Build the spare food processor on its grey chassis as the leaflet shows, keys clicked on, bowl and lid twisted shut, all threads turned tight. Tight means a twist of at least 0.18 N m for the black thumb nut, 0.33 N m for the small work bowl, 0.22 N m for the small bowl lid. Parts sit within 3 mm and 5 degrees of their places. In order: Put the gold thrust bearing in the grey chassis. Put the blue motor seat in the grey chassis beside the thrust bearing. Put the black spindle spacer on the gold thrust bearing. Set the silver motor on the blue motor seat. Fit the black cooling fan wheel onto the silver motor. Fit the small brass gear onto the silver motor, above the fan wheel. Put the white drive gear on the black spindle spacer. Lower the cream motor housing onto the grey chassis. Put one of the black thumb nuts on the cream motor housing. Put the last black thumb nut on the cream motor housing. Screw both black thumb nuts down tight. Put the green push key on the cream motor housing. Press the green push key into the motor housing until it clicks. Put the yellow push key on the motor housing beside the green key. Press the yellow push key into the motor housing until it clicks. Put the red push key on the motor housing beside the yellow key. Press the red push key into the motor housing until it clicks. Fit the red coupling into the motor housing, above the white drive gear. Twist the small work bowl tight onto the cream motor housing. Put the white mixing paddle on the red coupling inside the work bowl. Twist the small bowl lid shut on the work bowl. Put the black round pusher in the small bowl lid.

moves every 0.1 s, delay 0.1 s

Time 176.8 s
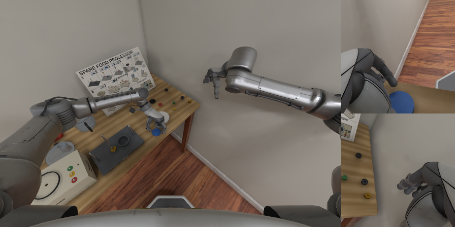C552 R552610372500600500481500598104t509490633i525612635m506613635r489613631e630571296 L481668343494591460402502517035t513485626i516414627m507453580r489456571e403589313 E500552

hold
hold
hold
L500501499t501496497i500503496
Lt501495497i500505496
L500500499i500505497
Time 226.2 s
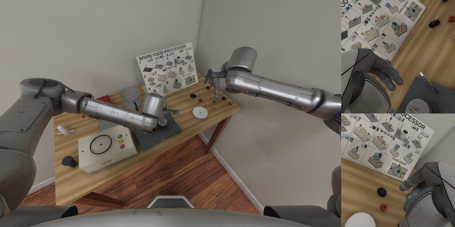C552 R552610372500600500481500598076t509490633i518612634m506552599r488547600e630571296 L491639353499600501494501400057t513486634i526412636m507412636r489457571e402573319 E500552

Rr501497474
Rm500499494r501500491
Rm500500498r500500495
R499504504t501505501i500497501 L499491499
R499512512500501500500t501509501i500493501 L498475500
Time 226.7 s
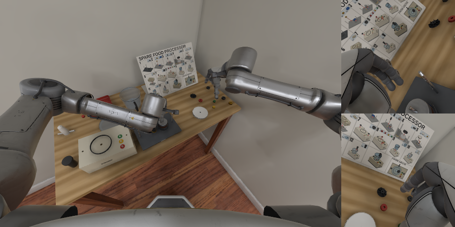C552 R552611373500600500481500598071t509491633i516610635m506547580r489544572e629571296 L491637353499600501494501400057t513486634i526412636m507412636r489457571e402572320 E500552

R499520521500502500500t502511500i500491500 L492461503e490474502
R499527528501502500500t502510500i500490500 L485454506500501500500e483466499
R499531531501502500500t502509499i500491499 L474462511e476467493
R499532533501503500500t502510496i500490496 L462478517499501500500e466475484
R499532533502503500500t503510492i500489492 L455497520499502500500e463486478
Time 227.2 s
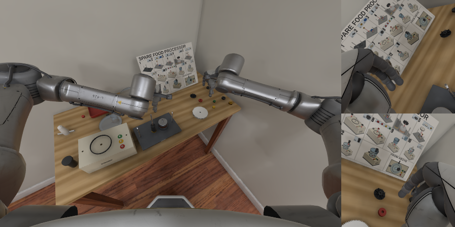C552 R552625389500600499485501599046t512508633i517593634m506547580r489544571e620579301 L480619358499600501493501400057t513486634i526412636m507412636r489457571e390557317 E500552

R498533533502503500500t501505495i499495495 L453513521
R499533533502503500500t501504495i500496495 L454521520500501500500
R500532533t500503500i500497500 L456525520500501500500
R500532533502502499500t501513499i502487498m500500497r500500498 L460523518500501500500
R500532532502503500500t500501498i500500498m501500500r501500500 L468518514e487503487
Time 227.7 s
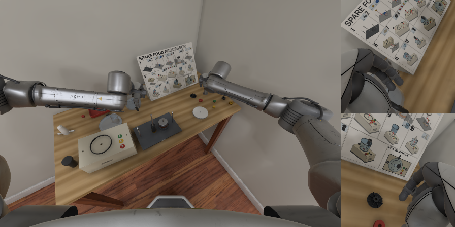C552 R553644407500600500489500599030t514519627i517582628m506547580r489544571e607587308 L457630370499600500490500401057t513486634i526412636m507412636r489457571e376558305 E500552

R500529527502503500500t500504499i501496498m500500499r500500499 L479512508e493500493
R500524519t499493499i499507499m500500502r500500501 L491505503e498501498
R501516511502501500500t499496500i499504500 L498500499500500500500
R501506504i499504500m500500501
hold
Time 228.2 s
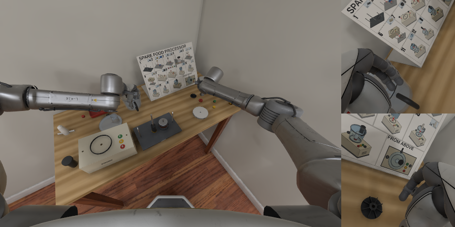C552 R553655417500600501492499600034t514516625i516585626m507547580r489544571e596591312 L451633372500600500489500401057t513486634i526412636m507412636r489457571e374558302 E500552

L501499499
hold
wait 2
R500499499 L502499499
hold
R500499499
